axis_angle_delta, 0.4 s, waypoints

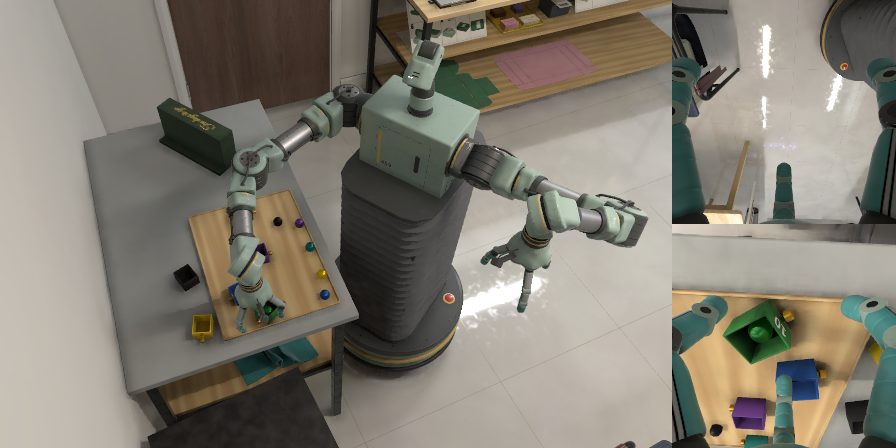R 617 -118 62, -4 0 -100, 47 -88 -2, 106, tips 0 -61 147, 53 31 147, -53 31 147. L 300 428 309, 0 0 -100, 0 -100 0, 142, tips 0 82 147, 71 -41 147, -71 -41 147. Base. Camera 1170 497 1467, -52 -34 -79, -56 83 1

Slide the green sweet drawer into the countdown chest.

right position: 0.1 0.0 -0.9; rotation: -0.01 1.00 0.02 2.2; gripper: 8.8; thumb: 0.0 1.3 0.0; index: -0.9 -0.5 0.0; middle: 0.7 -0.5 0.0
left position: 0.0 0.0 0.0
base: 0.0 0.0 0.0
